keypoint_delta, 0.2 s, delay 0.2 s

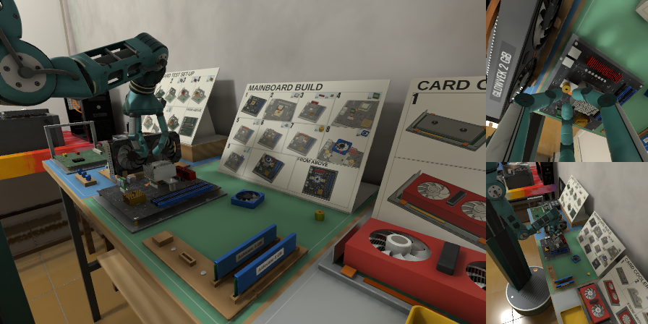R -256 158 652, 2 100 -7, 71 -6 -70, 19, tips 0 -18 152, 16 9 153, -16 9 152. Base. Camera 1060, -1 29 96, 100 2 0

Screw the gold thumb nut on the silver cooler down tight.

R500448491477498552536501496t500477500i520511500m480511500 B500500500
